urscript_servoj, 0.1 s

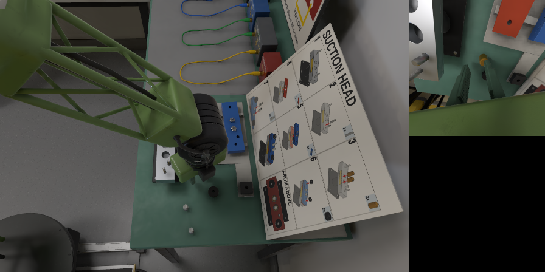R joints 4 33 109 0 37 73, 795 -47 33, 1 0 -100, 97 23 1, 30. Torso joints 536. Base. Camera 726 -272 674, 16 45 -88, 95 -30 2
servoj([0.0637, 0.5776, 1.9030, -0.0003, 0.6542, 1.2799])
rq_move(182)
set_torso([0.536])
set_base([0.000, 0.000, 0.0000])

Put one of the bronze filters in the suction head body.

servoj([0.0597, 0.5798, 1.8857, -0.0042, 0.6732, 1.3456])
set_base([0.000, 0.000, -0.0002])
